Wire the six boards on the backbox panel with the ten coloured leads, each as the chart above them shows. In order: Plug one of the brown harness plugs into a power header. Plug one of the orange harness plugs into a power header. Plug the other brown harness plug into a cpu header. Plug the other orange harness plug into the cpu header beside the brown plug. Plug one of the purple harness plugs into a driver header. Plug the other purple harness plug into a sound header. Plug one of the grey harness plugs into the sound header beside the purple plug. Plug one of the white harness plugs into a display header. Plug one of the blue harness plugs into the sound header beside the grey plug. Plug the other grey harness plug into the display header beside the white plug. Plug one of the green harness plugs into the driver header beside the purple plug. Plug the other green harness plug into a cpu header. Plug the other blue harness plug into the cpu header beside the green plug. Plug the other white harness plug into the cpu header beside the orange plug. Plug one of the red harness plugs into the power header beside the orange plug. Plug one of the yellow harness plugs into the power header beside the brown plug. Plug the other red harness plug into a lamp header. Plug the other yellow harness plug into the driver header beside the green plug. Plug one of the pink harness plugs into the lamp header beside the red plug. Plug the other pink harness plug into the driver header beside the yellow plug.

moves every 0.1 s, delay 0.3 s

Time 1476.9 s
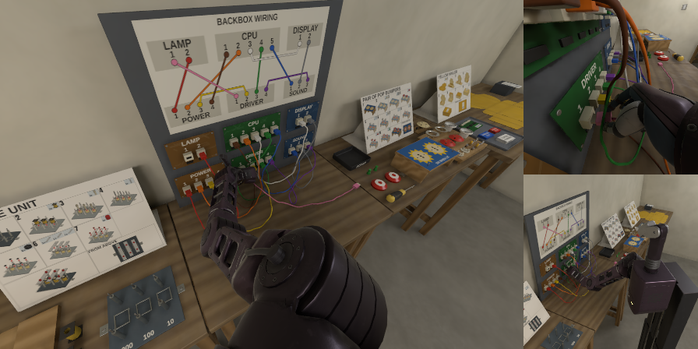C543 R479651418475573564594504533005t509529604i518554607m506538552r492536547l481535543e475607315 E435543

R502499495t505515496i498482494
Rt505510498i497487496
R502499497
Rm500499501
hold
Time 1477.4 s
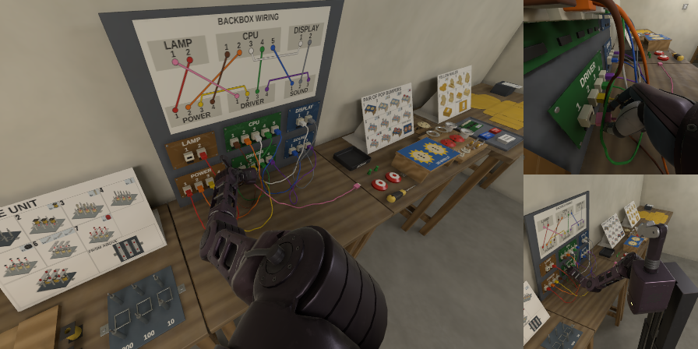C543 R480651416475573564594504533006t509527605i515553607m506538552r492536547l481535543e475608313 E435543

R500499498
hold
hold
hold
R501499500499497501500
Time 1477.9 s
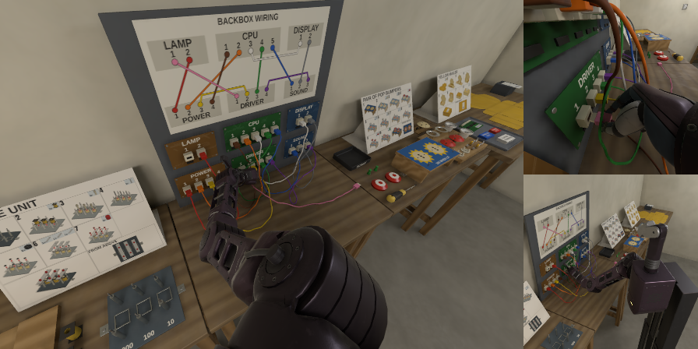C543 R480651416475573564594504533007t511526606i514553607m506537553r492536547l481535543e475608313 E435543

R502498501497494501500
R503498502497494501500
R502498502499494502500
hold
R500498501
R499499501499500501500
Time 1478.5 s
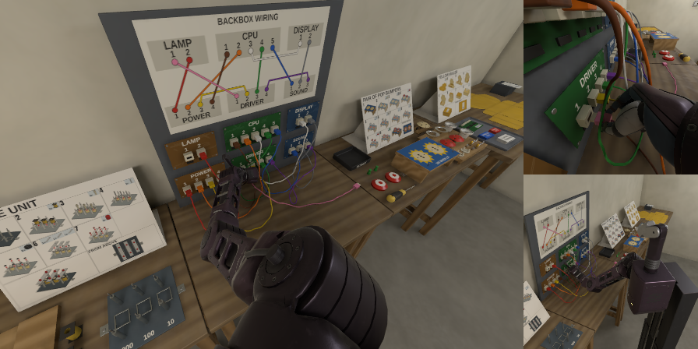C543 R481651417469574559591507540007t511526606i514553607m506537553r492536547l481535543e476608313 E435543

R499499501498500502500
R500498500497500502500
R499498500497500500500
R499498500499500497500
R499499499501500496500
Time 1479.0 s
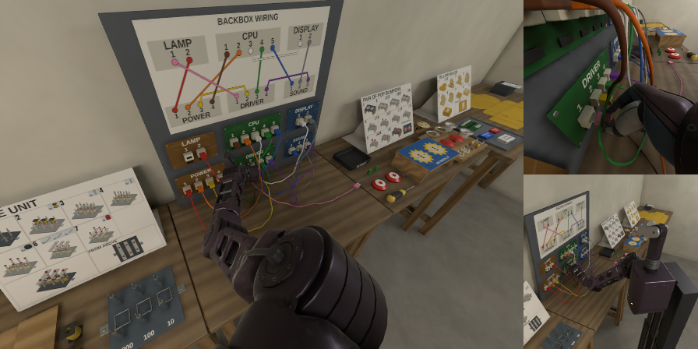C543 R481650418465575557590510542007t511526606i514553607m506537553r492536547l481535543e476607315 E435543

R499500499504500496500t503515495i501485495
R499501499506500498500t503513496i501487496
R499501499505500501500t503514496i502486496
R500501499503500504500t503513496i502487496
R501500500499500505500t503514496i502486496
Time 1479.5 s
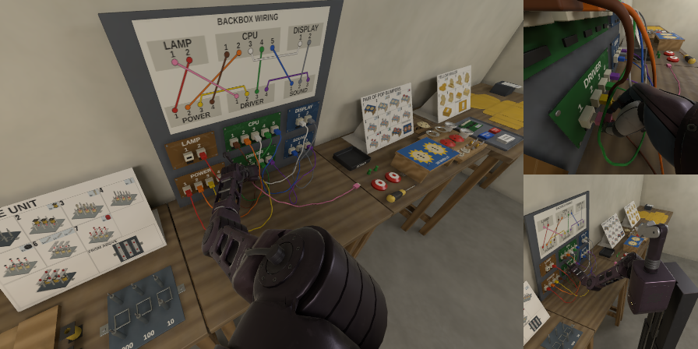C543 R480650418469575558591505542007t510526605i513553606m506537553r492536547l481535543e476608314 E435543

R500499500496500504500t503516496i502484495
R499498500497500501500t503513497i502487496
R499498500499500498500t504515496i503485495
Rt504517495i503483495
Rt504519494i503481494m500501499
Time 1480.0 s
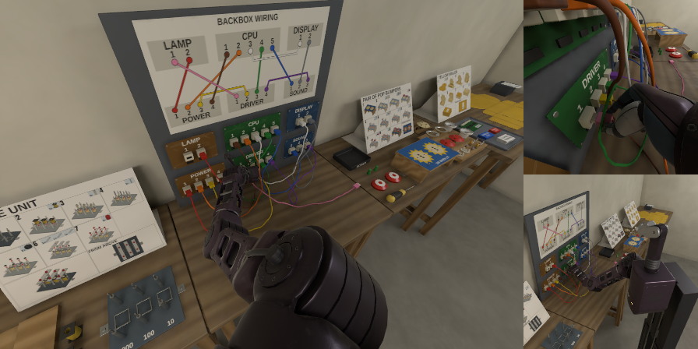C543 R480651418465573558590510542007t510526605i513553606m506537553r492536547l481535543e476608315 E435543

Rt505520493i503480493
Rt505522492i503478491
R499500499t505523492i503477491
R499500499501500500500
R499501498503500500500t504520493i503480492
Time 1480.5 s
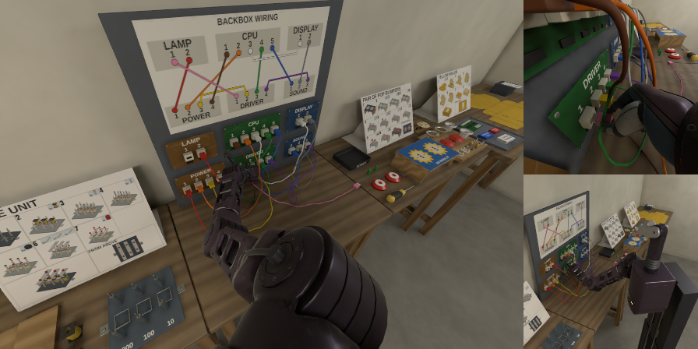C543 R480650418466574558591509542006t510527605i514553607m506538552r492536547l481535543e476607315 E435543

R499501498504500499500t505522492i504478491
R499501498504500497500t505520493i504480492e498501498
R499499499500500497500t504514496i503485496
R498497500497500498500t503513496i501487496
R499498501495500500500t503514496i500485495
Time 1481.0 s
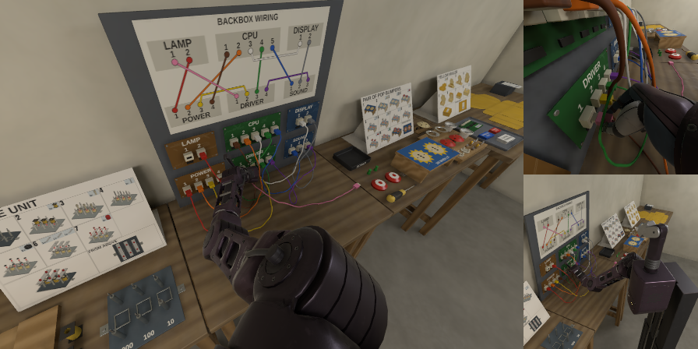C543 R480651418467572561591506542006t510527605i513553606m506538552r492536547l481535543e476608313 E435543

R500499501496500503500t504516495i502482494
R500500500500500504500t504518494i503481493
R500500499503500503500t504520493i503479492
R499500499503500500500t505522492i503478491
R499499500502500498500t505520493i504480493
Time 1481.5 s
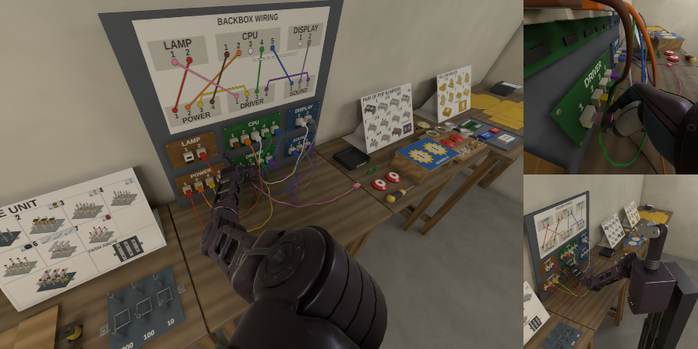C543 R480651418466574558591508542007t509527605i513553606m506538552r492536547l481535543e475607315 E435543

Rt504518494i503481494
R499499500500500499500t505520494i503480493
Rt505521493i502477492
Rt505522492i503476491
hold
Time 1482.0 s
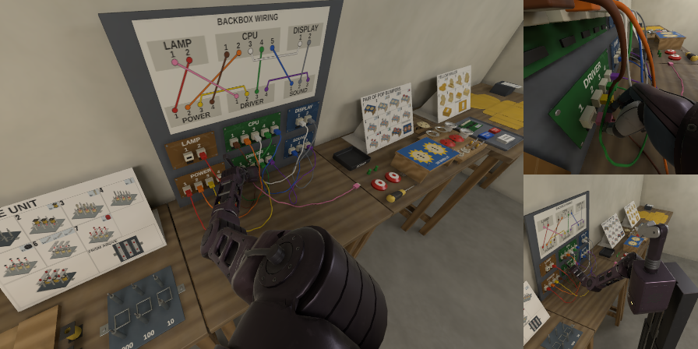C543 R480650418467573560591506542006t509527605i514554607m506538552r492536547l481535543e475607314 E435543

hold
R498499500499501500500
R497499500498502500500
R497499500497502501500
R497499500496502501500
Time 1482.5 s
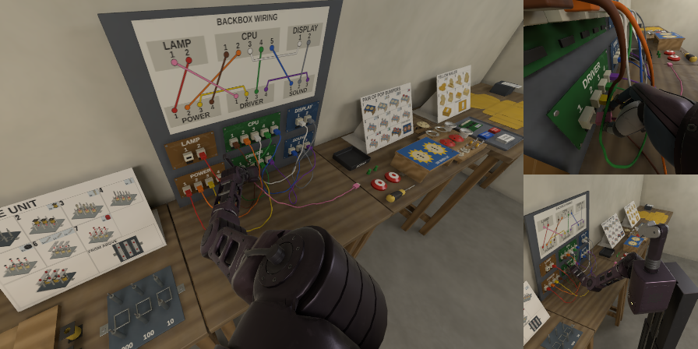C543 R480650418468573560591506541005t509529604i519554607m506538552r492536547l481535543e475607315 E435543

R497500500500501501500
R497501500504500500500
R496501499507500499500
R496501499506500499500
R496500500501499500500
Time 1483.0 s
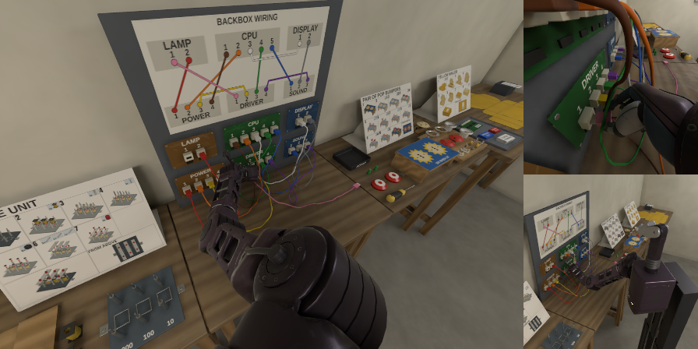C543 R480650418469574559592508538004t508529604i519554607m506538552r492536547l481535543e475606315 E435543

R499499501497499500500
R499498501494500501500
R498498501493501502500
R498499500497501502500
R498501499503500501500
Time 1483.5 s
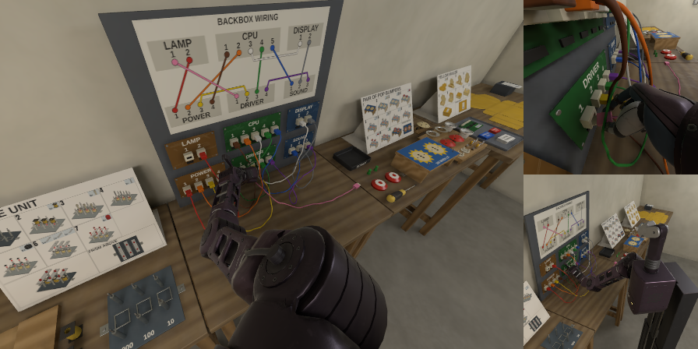C543 R480650418469574560592507538003t506530604i520553607m506538552r492536547l481535543e475606316 E435543

hold
hold
hold
R500500496
R503500493
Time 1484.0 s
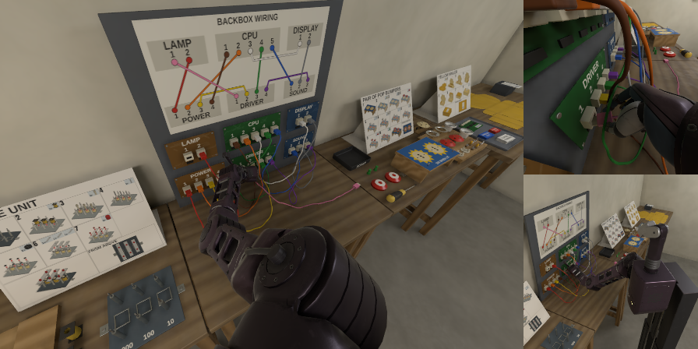C543 R480650418469573561593509537003t506530604i520553607m506538552r492536547l481535543e475606316 E435543

R506500489501499498500t508517495i496480492
R508499486503498497500t508511498i495486495
R509498483503498496500t508510498i497487496
R510498483503498495500t508513497i502486496m500500501
R509499484504497494500
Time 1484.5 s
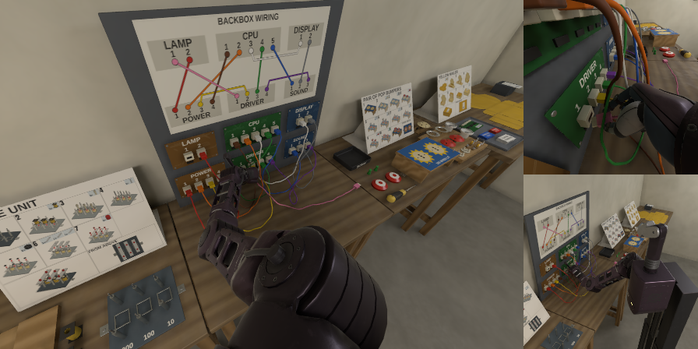C543 R482651415469573561592507538005t505528604i515553607m506538552r492536547l481535543e474609310 E435543

R507499487504497495500
R504499492
hold
hold
R500500499
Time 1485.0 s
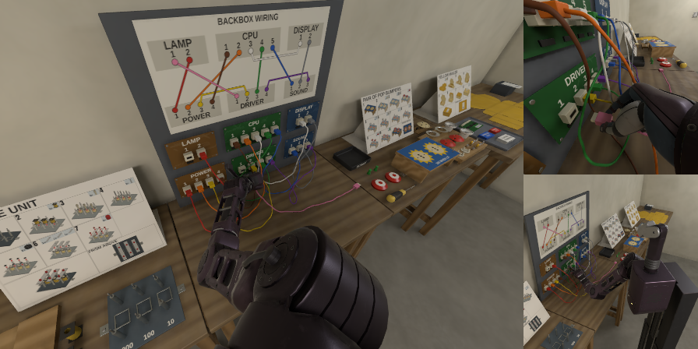C543 R486650408473572564590497543007t511526606i513553607m506538553r492536547l481535543e475615302 E435543

hold
hold
R498499503499500500500
R496499507498500501500
R493499511497500502500
R492499513496500502500
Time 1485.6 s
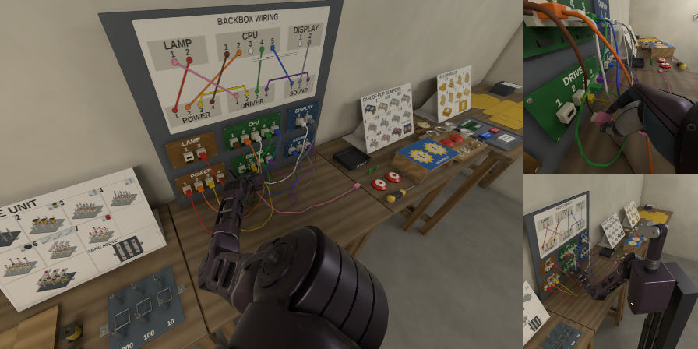C543 R486651408473572564590497542007t511526606i513553607m506538553r492536547l481535543e475615302 E435543

R493498512497499501500
R494498510498499501500
R495499506
R497499504499500500500
hold
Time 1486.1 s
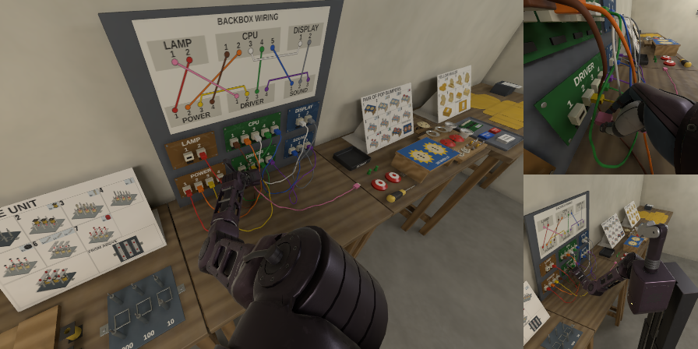C543 R482651414470575560590501543007t511526606i513553607m506538553r492536547l481535543e475610310 E435543

hold
hold
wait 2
R499499500501501501500
R498500501
R498499501
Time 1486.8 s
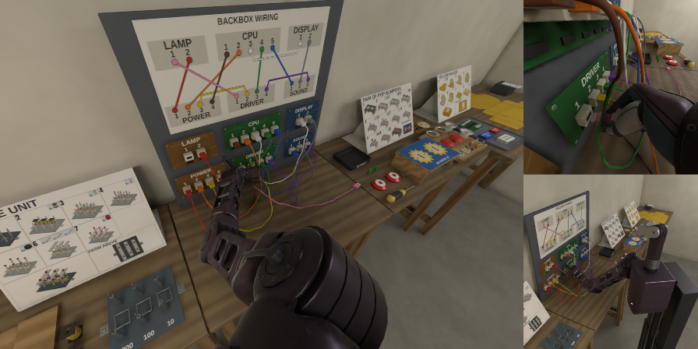C543 R481650416470575559590502543007t511526606i513553607m506538553r492536547l481535543e475609312 E435543

R498499501500500501500
R498499501
R498499502
R499498502499500499500
R499498501498500499500
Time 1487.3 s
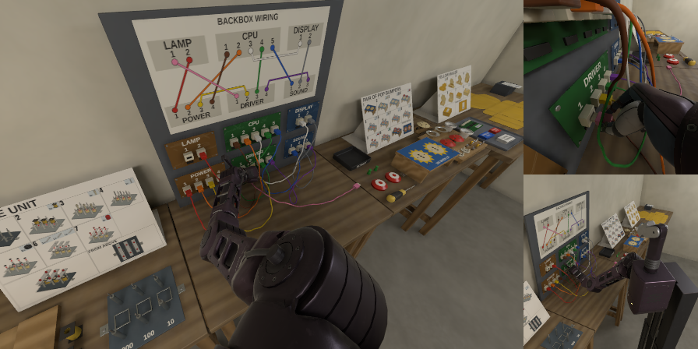C543 R480651417469574559591503542007t511526606i513553607m506538553r492536547l481535543e475608313 E435543

R498500501501500501500t504516496i502484495
R498501501503500503500t504518495i502482494
Rt505520494i503480493
R498499501499500500500t505522493i504478492
Rt505523492i504477491
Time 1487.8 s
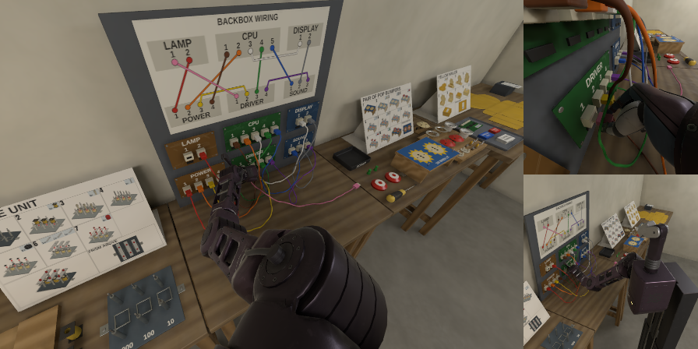C543 R480651418469574560591504542007t509526605i512553607m506538553r492536547l481535543e476607315 E435543

Rt506524491i504476490m500500499
hold
hold
hold
hold
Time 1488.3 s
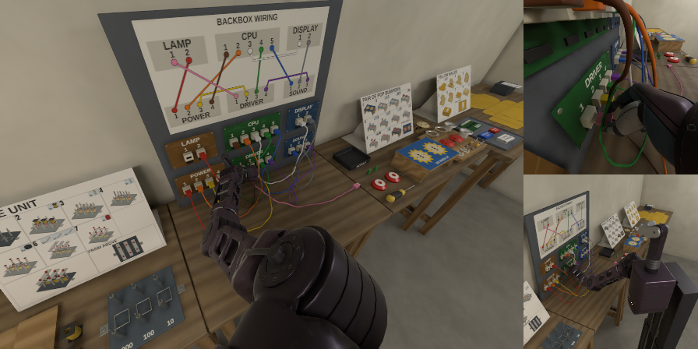C543 R479650418469574559591505542006t508527605i513553607m506538552r492536547l481535543e475607315 E435543

hold
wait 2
R499499498501500499500
R500499496
R501500496
R502499496500499500500t505521493i504478492
